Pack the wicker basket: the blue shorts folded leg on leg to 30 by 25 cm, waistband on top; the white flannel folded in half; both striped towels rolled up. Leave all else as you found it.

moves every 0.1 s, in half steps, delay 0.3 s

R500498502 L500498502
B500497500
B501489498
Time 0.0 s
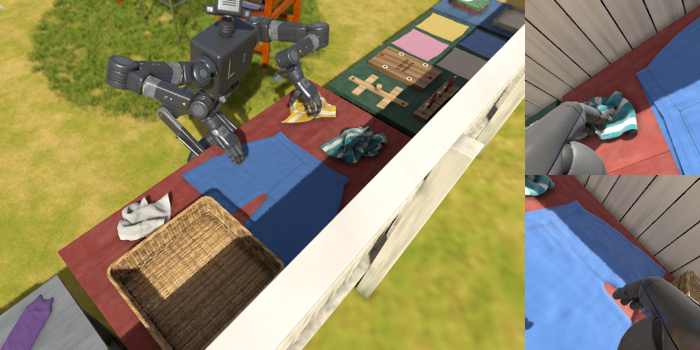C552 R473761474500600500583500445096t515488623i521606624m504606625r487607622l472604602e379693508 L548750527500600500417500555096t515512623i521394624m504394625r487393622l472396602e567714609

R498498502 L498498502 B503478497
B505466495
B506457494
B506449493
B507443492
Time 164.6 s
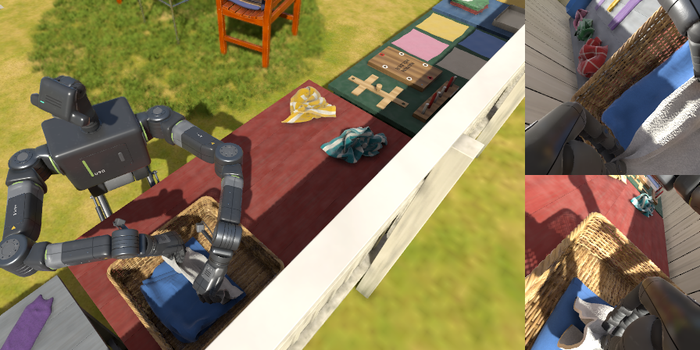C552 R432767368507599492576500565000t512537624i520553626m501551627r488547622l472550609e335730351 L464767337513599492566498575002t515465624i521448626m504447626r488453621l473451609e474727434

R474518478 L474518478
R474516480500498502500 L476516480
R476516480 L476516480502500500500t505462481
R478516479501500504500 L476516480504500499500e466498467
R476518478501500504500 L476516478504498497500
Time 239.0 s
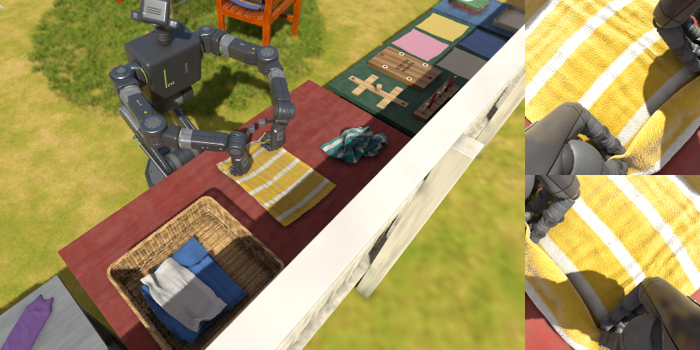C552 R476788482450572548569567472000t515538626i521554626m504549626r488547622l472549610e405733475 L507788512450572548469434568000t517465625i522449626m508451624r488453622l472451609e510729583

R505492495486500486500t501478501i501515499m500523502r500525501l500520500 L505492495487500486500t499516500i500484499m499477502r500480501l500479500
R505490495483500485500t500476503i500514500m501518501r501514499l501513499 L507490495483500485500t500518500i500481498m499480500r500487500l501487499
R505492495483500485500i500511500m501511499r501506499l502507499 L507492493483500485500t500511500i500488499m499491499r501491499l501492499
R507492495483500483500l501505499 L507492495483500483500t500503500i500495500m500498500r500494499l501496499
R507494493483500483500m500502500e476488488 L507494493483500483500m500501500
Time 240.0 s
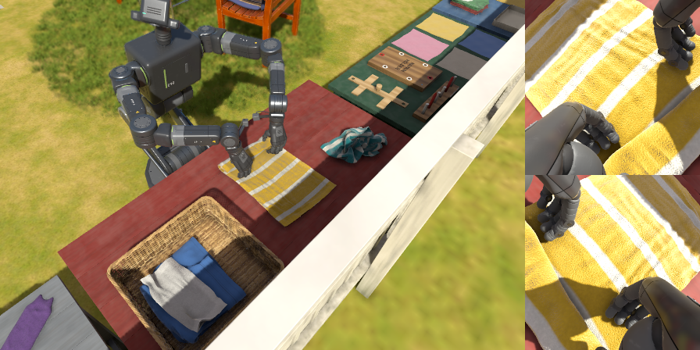C552 R480787479466588532580545461037t515521625i521573626m504573625r488573622l473575609e397729471 L510787508466588533458455579037t515480624i521427625m504427625r487427621l472426609e514724591

R504498497483500483500 L507498495481500483500
R504498497483500483500 L505498495483500483500
R504498497483500483500 L503498495483500483500
R502496498485500482500 L501496496483500483500
R500494500485500482500 L502494498483500483500
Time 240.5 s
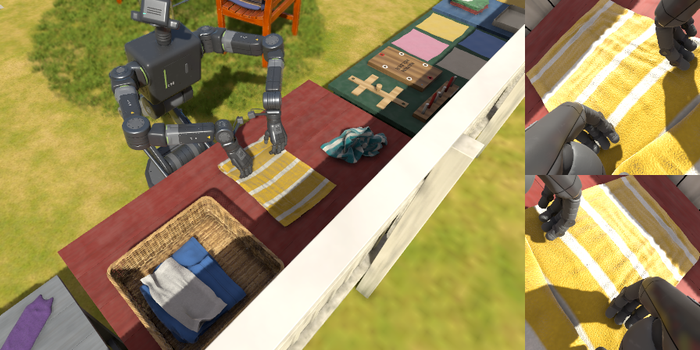C552 R482787477479596520585528456037t515521625i521573626m504573625r488573622l473575609e392728468 L513787506479596519453473584037t515479624i521427625m504427625r487427621l472425609e516722596

R500486498483500483500e481492495 L502484500483500483500e503486516
R500476500483500483500 L502476500483500483500
R500466500483500481500 L500464500483500483500
R498464502483500483500 L496464503483500483500
R493462507485500482500 L493458507481500485500
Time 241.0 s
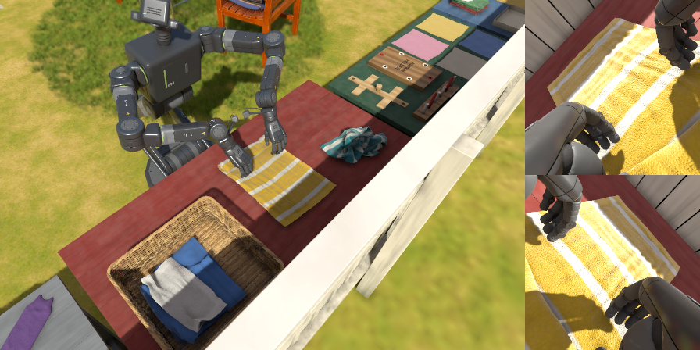C552 R483786476493600506588509454037t515521625i521573626m504573625r488573622l473575609e387728467 L514786504494600506450492586037t515479624i521427625m504427625r487427621l472425609e517721600

R486458513486500480500 L487458516480500487500
R470456527488500480500 L473456531480500489500
R456454542490500477500e454492492 L459456543478500490500
R446464552492500479500 L450462551478500491500e509498551
R444476554493500481500 L447476556481500493500e508504549
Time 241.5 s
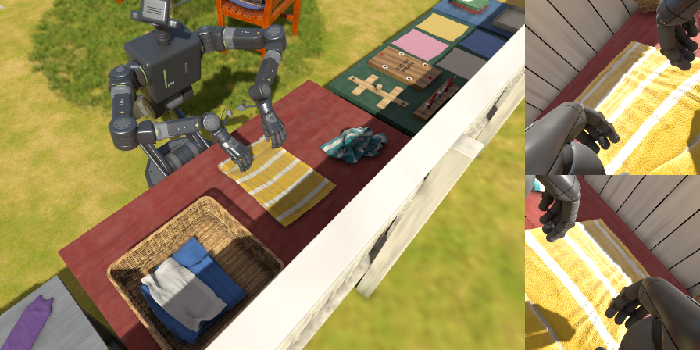C552 R482777476511599492588487454037t515521625i521573626m504573625r488573622l473575609e379725465 L514776505508599489451513586037t515479624i521427625m504427625r487427621l472425609e519717609

R446488552493500485500 L448488553485500492500e507508539
R448496551494500487500 L448498553487500494500e506514534
R450500551494500489500 L449498549489500494500
R451500549494500491500 L451500549491500495500
R460498539497500492500 L460498539493500495500
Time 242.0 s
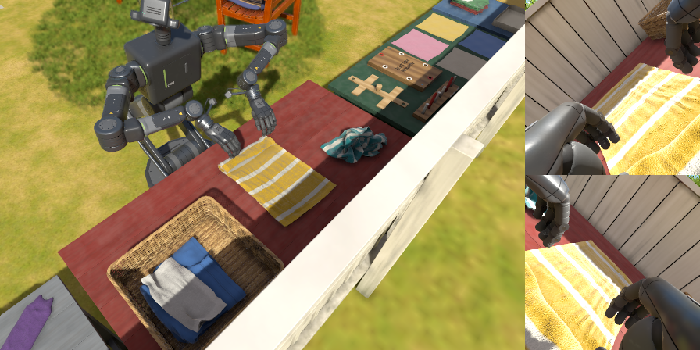C552 R472770486526596486584471455037t515521625i521573626m504573625r488573622l473575609e370725463 L503770516515596475452529583037t515479624i521427625m504427625r487427621l472425609e520718618

R470498529497500496500 L470500529
R484498515 L485500517
R493500507 L493500507500500500500
R498500502500500500500 L498498502
hold
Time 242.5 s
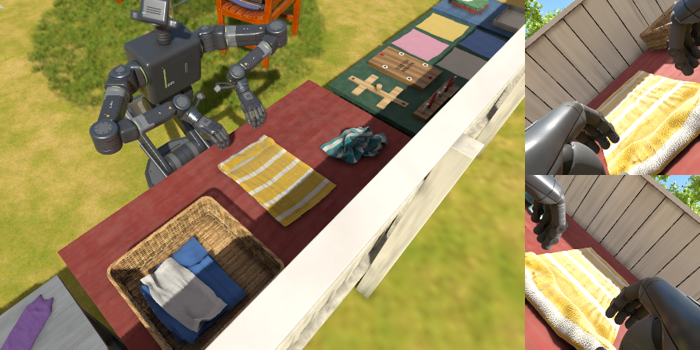C552 R462770496533593483582463456037t515521625i521573626m504573625r488573622l473575609e366729463 L493770525519593468454538580037t515479624i521427625m504427625r487427621l472425609e521721623

hold
Lt504498501i500496500m500499501
Lt528484498i501482500m500487503r500495501l500499500
Lt548463485i503454491m500461502r499480502l497490499
Lt546446468i505445480m500443491r497456496l492473493
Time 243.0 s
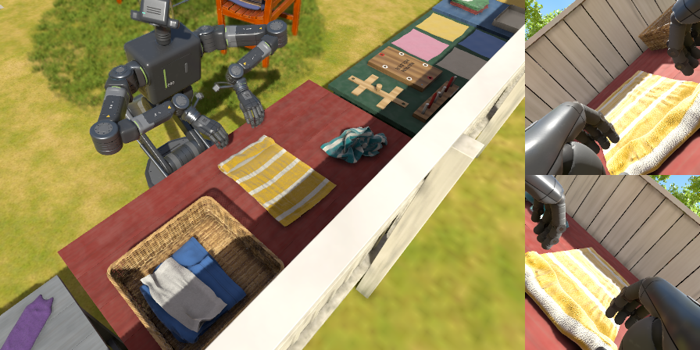C552 R461770497533593482582463456037t515521625i521573626m504573625r488573622l473575609e366729463 L492770526519593468453537580037t515479624i521427625m504427625r487427621l472425609e521721623

Lt519439457i504456477m501442478r496445483l490461483
Lt494451463i503474480m501464481r497457480l492465479
Lt486472479m500483488r498478485
Lt490490493i501494494m500492492r499490491l498492491
Lt493497500m500494494r499493493l499497497
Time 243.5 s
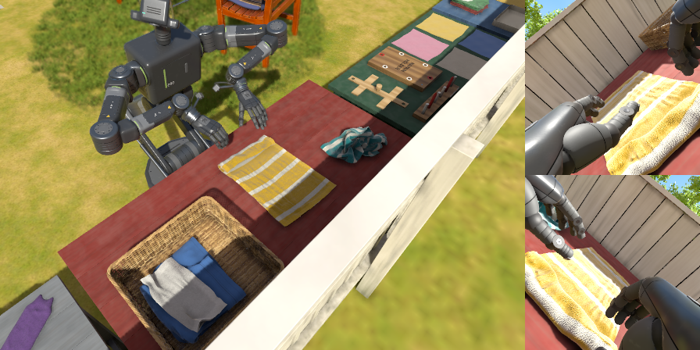C552 R461770497533593482582463456037t515521625i521573626m504573625r488573622l473575609e366729463 L492770526519593468453537580037t571415588i526365605m504361614r484374613l463391598e521721623

Rt504502500i500504500m500501500
Rt527514498i501523499m500512502r500505501l500501500 Lr500498497
Rt547535486i503545491m500532503r498525501l497509499 Lt500499499l500500499
Rt546554469i504554480m500564488r497546494l493523494 Ll500499498
Rt520562457i504544475m500563477r496557480l489539483
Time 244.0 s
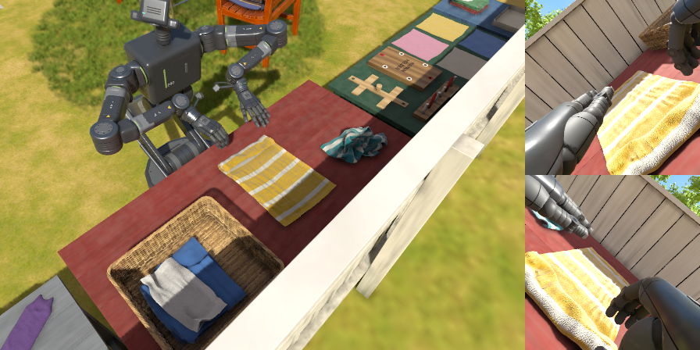C552 R461770497533593482582463456039t524525625i521581626m504576626r488574622l473575609e366729463 L492770526519593468453537580030t555397575i527356597m504347602r482355598l460377585e521721623

Rt494550463m500544474r497543477l491536479 Lt501500500l500499498
Rt489527479i501510491r498523483
Rt491510493i501504495r499509492
Rt493504498r500504496l499503496 Lt499500500
R498502500i501502497 L498502502l500498498
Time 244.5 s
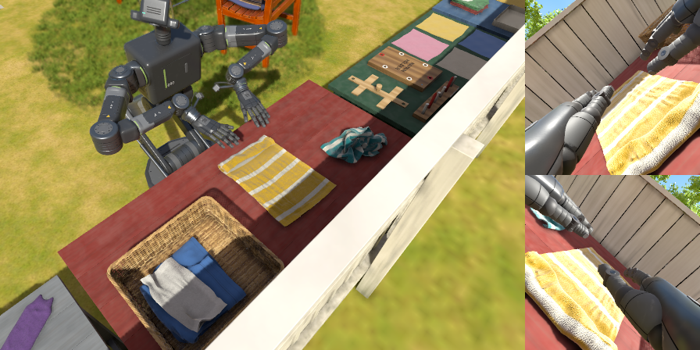C552 R461770497533593482582463456033t565597578i526640601m504651605r483639603l461618591e366729463 L492770526519593468453537580030t557396574i527356597m504347602r482355597l460378587e521721623

R496510503i500503497 L496510503t498499500
R493522505500500498500 L493522505498500498500l499498497
R491534510497500496500e500522500 L491534508e501520496
R491544510497500496500i500501498e500528500 L491544510496500499500t499500500e501528496
R493548509497500496500e500534500 L493548507496500499500
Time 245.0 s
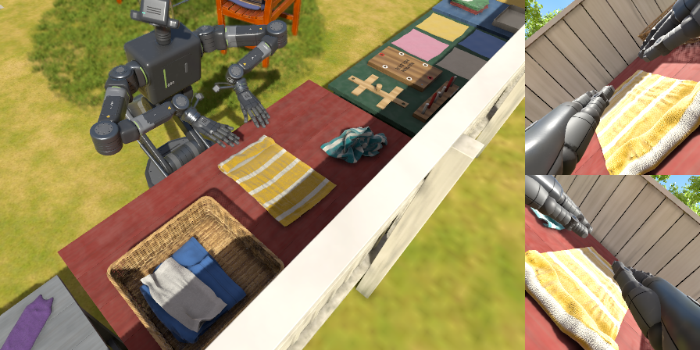C552 R461772497533593482582463456029t555604574i527643598m504653602r483645597l460623585e366730463 L492771526519593468453538580030t556396574i527356597m504347602r482355597l461377586e521722623

R493552505497500496500i500499500e498538502 L493552507496500499500l500498498
R495550505497500496500i500499501e498536502 L495550507497500496500
R495550505497500496500e501536504 L495550505495500497500l500498497
R495550505499500496500e499538504 L495552505
R496552503499500496500e497536505 L496550503496500499500
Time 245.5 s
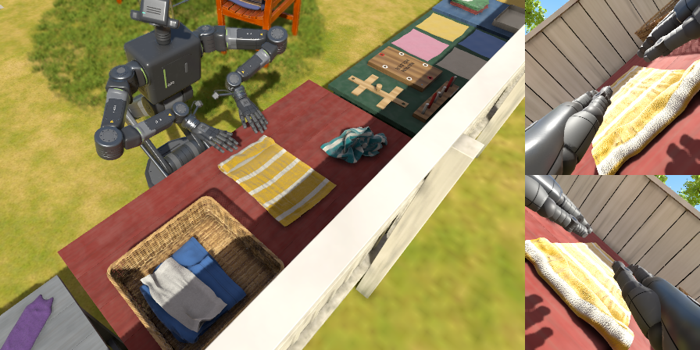C552 R459784499536591480580459457029t555604574i527643597m504653602r483645597l460623585e366738463 L491784528520591464454541579030t555396574i527356597m504347602r482355597l460377586e521731622

R498552500 L498550502
R500552500498500498500 L500552500498500498500l499498498
R500554500 L500556500
R505548495 L505550495l499498497e495528493
R512534490 L512536488l500498498e497514492
